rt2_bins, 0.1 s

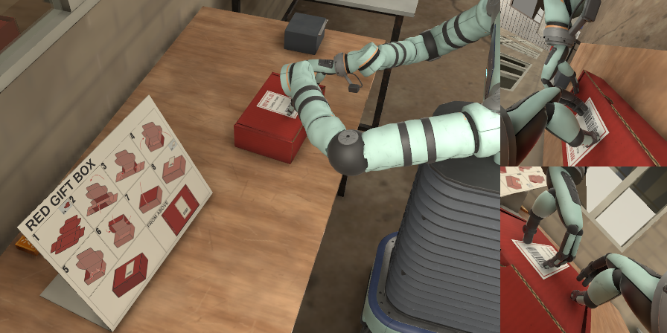R 556 -90 97, 52 9 -85, 84 10 53, 18, tips 13 25 104, 18 56 106, 3 56 105. L 549 0 91, 25 -4 -97, 3 100 -3, 39, tips 11 -13 104, 17 -66 105, 4 -65 106. Base. Camera 304 1119 1033, 22 -66 -72, -95 -32 0

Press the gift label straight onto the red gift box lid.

0 128 128 128 128 128 128 149 128 127 128 128 128 128 128 128 128 125 131 128 128 128 128 131 129 128 128 129 128 128 128 128 128 128 128 128
